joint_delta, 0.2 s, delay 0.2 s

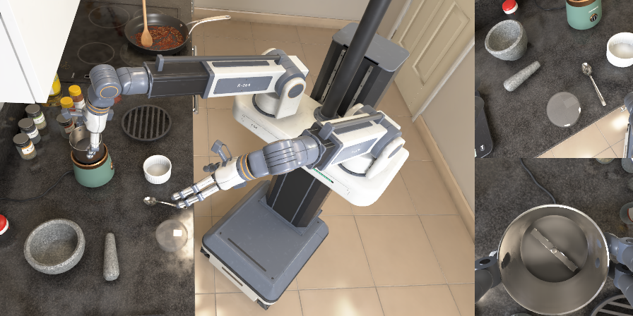R joints 22 102 140 -9 -83 92, 614 -442 170, 23 -26 -94, -44 -89 13, 79, tips 0 -49 145, 12 47 147, -12 47 146. L joints -13 110 25 33 -76 22, 550 -75 272, 37 -62 -69, -93 -24 -29, 126, tips 0 75 145, 12 -74 147, -12 -74 147. Torso joints 687. Camera 935 250 1033, -54 -31 -78, -64 76 14

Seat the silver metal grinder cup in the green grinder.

R495496499502503506485t500538493i500470496m500469495
